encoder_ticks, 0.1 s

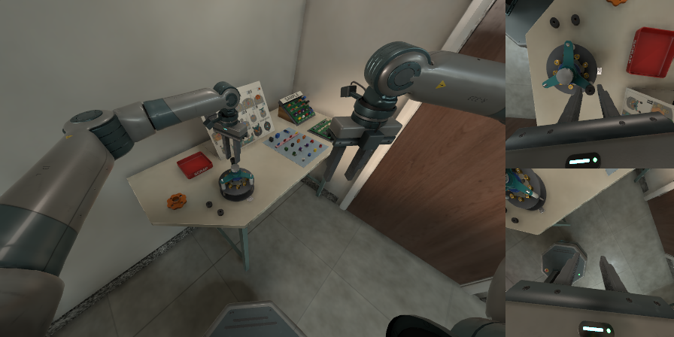R joints 106 56 -84 131 -71 98 -104, 438 -263 1008, 0 0 -100, 0 -100 0, 50. L joints 89 16 -87 78 88 -92 -155, 681 41 879, 0 0 -100, 61 79 0, 37. Torso joints 619. Base. Camera 137 -7 1348, 71 -5 -70, -7 -100 0
3252,2687,1088,3534,1239,3166,868,50,3057,2228,1061,2936,3050,996,280,37,619,0,0,2048

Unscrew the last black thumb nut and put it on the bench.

3252,2687,1088,3534,1239,3166,868,50,3052,2229,1059,2938,3044,1001,283,37,619,0,0,2048
